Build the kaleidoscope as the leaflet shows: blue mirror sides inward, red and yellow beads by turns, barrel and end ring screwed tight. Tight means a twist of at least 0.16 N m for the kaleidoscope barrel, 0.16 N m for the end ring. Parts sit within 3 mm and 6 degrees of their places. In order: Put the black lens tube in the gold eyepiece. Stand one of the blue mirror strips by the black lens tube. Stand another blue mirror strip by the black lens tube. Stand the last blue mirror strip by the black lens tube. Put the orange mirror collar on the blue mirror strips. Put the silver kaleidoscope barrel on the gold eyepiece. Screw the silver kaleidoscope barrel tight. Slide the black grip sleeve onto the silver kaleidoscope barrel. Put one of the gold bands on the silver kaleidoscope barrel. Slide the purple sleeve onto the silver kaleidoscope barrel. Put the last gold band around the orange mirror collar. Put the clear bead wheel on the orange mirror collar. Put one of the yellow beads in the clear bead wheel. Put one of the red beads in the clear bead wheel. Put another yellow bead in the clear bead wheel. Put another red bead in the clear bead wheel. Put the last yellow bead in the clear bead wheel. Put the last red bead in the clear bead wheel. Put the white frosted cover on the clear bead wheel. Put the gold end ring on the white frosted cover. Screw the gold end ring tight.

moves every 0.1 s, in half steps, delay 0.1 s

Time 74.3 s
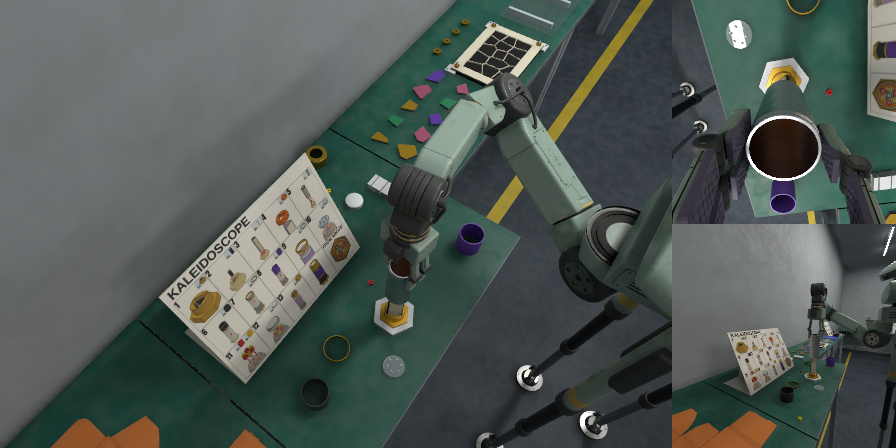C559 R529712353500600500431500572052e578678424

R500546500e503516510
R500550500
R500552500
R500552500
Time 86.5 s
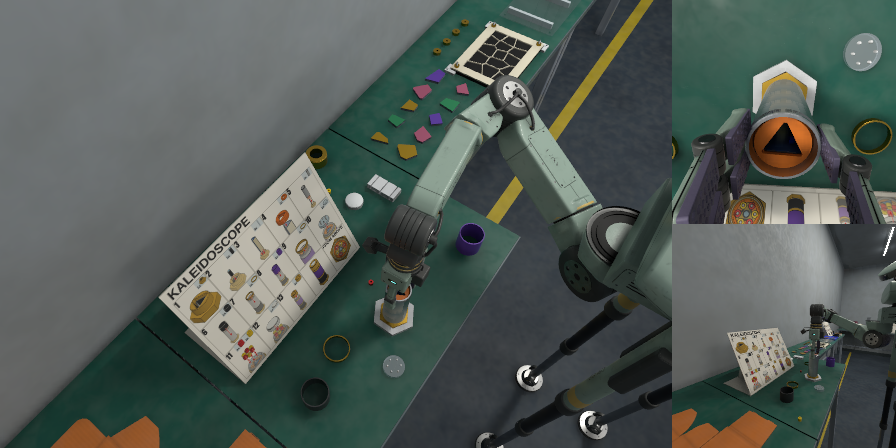C559 R529738353500600500437500422052e580683428

R500500500500618500500e500500500
R500500502500618500500
R500500500500608500500e513468493
R500500500500570500500
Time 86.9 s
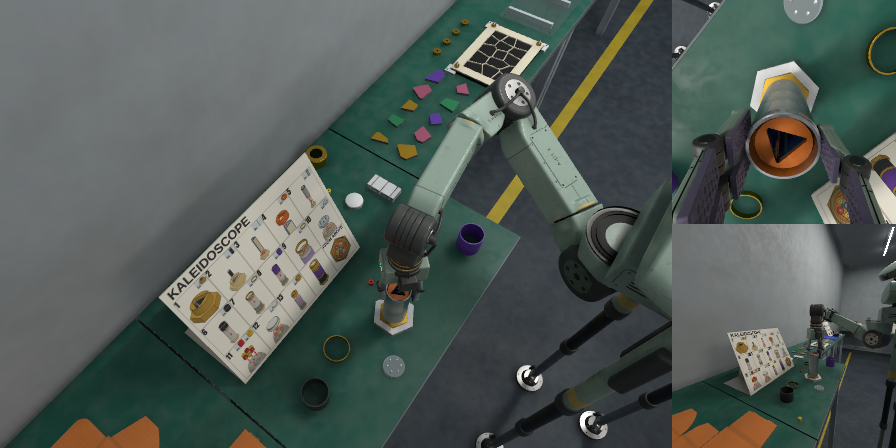C559 R529738353500600500400500497052e581681427

R500500500500524500500
hold
hold
R500500500500500500510
hold
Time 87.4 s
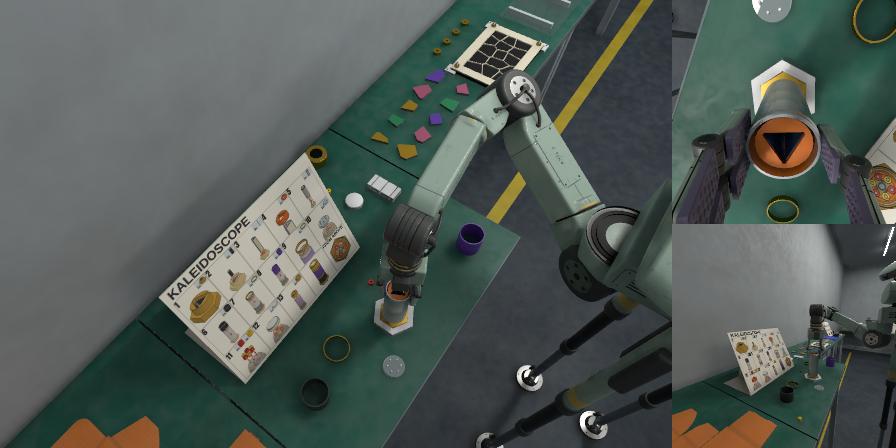C559 R529738353500600500402500517052e582678427

hold
hold
R500500500500492500500
R500500500500454500500
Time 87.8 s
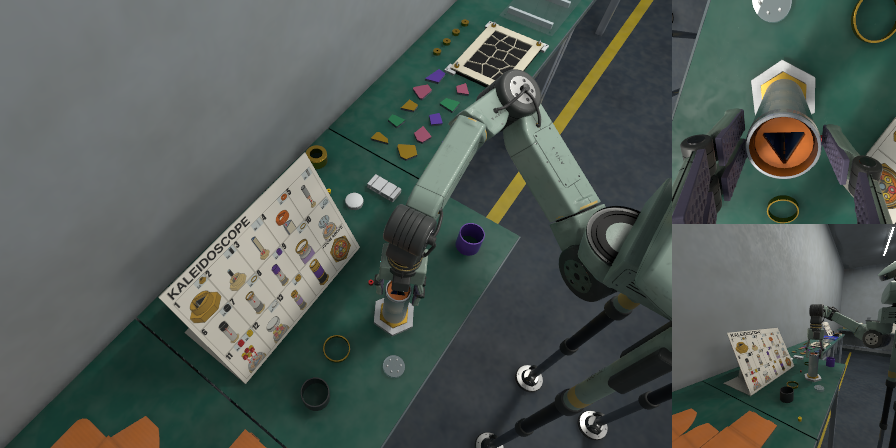C559 R529738353500600500402500517062e582678427

R500500500500412500500
R500500500500390500500
R500500500500386500500e479554510
R500500498500386500500
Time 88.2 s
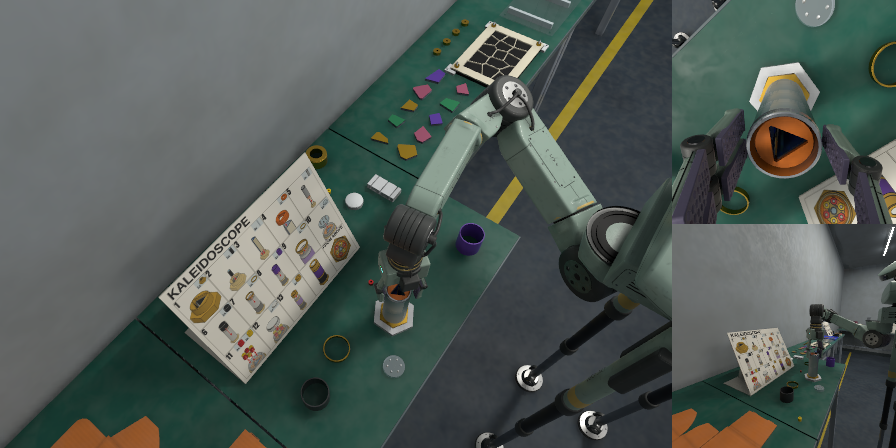C559 R529738353500600500407500464062e579684428

R500502498500388500500
R500500500500386500500e494514500
R500500500500388500500
R500500500500386500500e500498500
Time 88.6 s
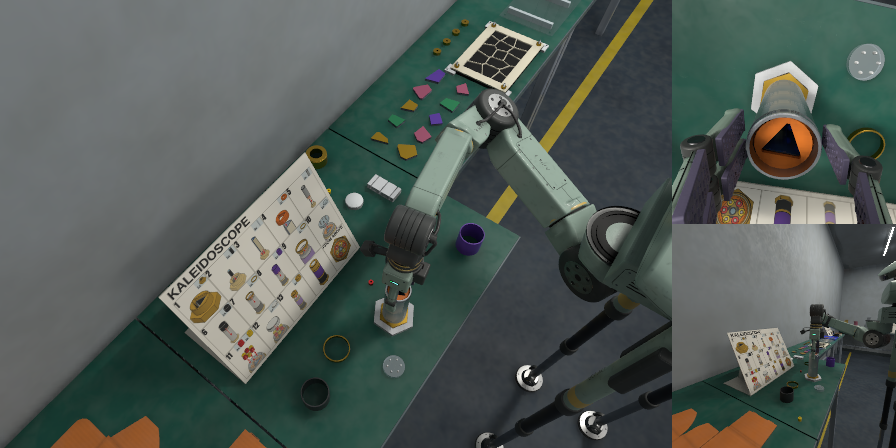C559 R529738353500600500465500406062e576692429

R500502500500386500500e500500500
R502500500500386500500e504490500
R502500500500384500500e500502500
R500498500500386500500e504494502
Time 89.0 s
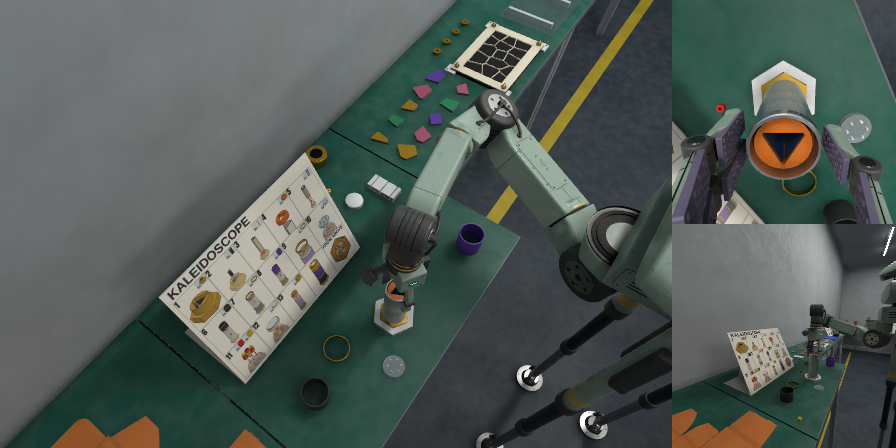C559 R529739353500600500546500411062e576692429

R500500500500388500500e500502500
R500500500500388500500e500504502
R500500500500384500500e500504502
R500500500500384500500e502498502
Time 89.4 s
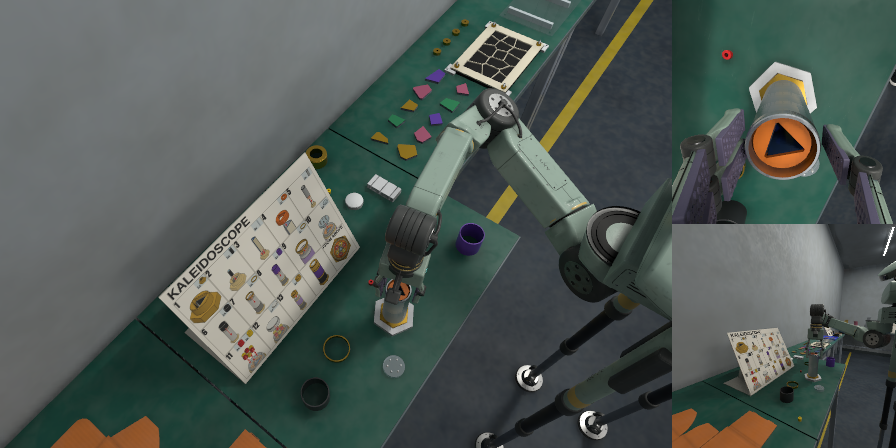C559 R529738353500600500597500475062e576693429

R500500500500388500500e500500500
R500500500500386500500e500500500
R500500500500388500500e502496500
R500500502500384500500e498506500
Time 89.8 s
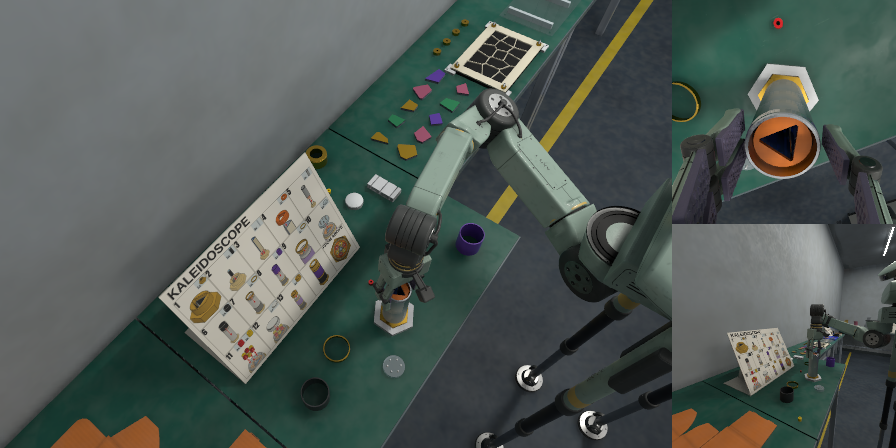C559 R529738353500600500583500556062e576693429

R500500502500386500500e500500500
R498500500500384500500e498504500
R500500500500386500500e502492498
R500500500500388500500
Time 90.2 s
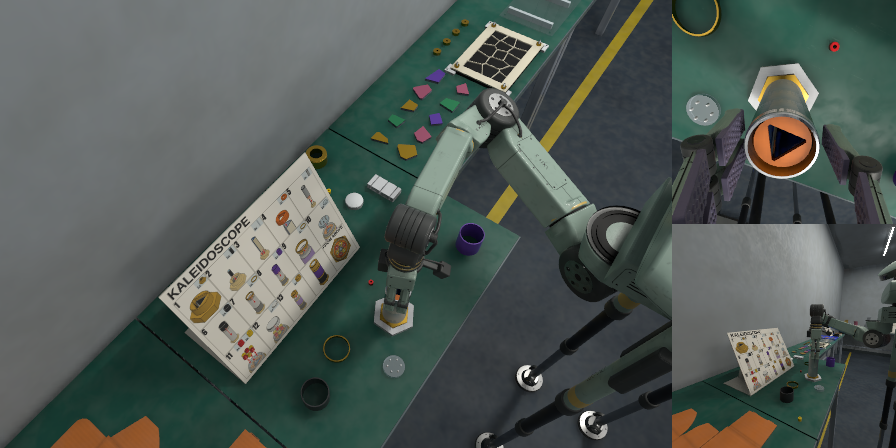C559 R529738353500600500512500599062e576693429

R498500500500392500500
R498500500500416500500
R500500500500450500483
R502500500500476500500e500500500
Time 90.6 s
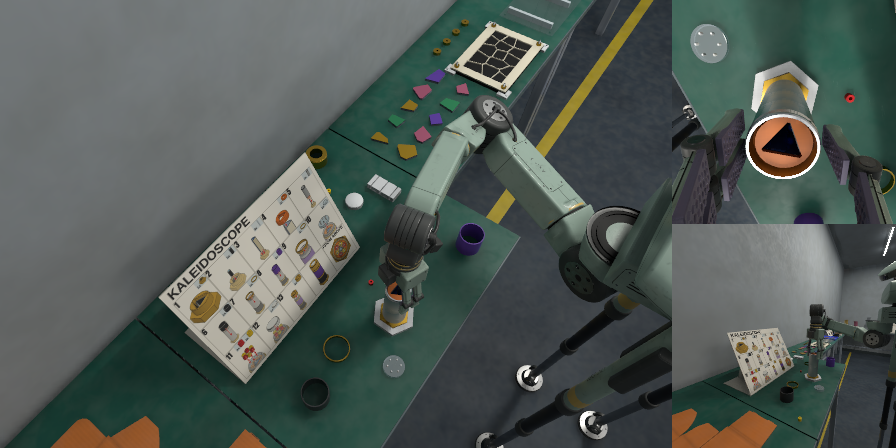C559 R529738353500600500441501581062e574698429

hold
hold
hold
hold
